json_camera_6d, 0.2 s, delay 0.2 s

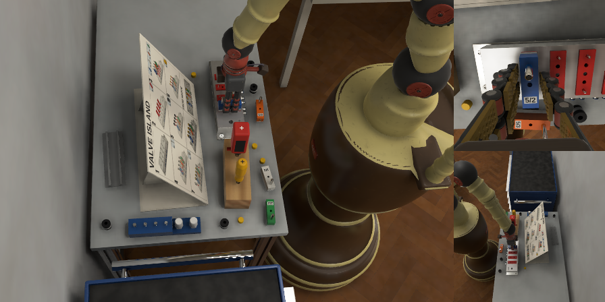R 9 -147 1441, -7 46 89, -11 -89 45, 27. Base. Camera 1280, 7 -46 -89
{"arm": {"position": [0.009, -0.147, 1.441], "rotation": [-0.992, 0.062, -0.111, -0.105, -0.886, 0.451], "gripper": 0.027}, "base": [0.000, 0.000, 0.000]}

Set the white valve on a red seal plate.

{"arm": {"position": [0.009, -0.158, 1.420], "rotation": [-0.992, 0.062, -0.111, -0.106, -0.886, 0.452], "gripper": 0.027}, "base": [0.000, 0.000, 0.000]}
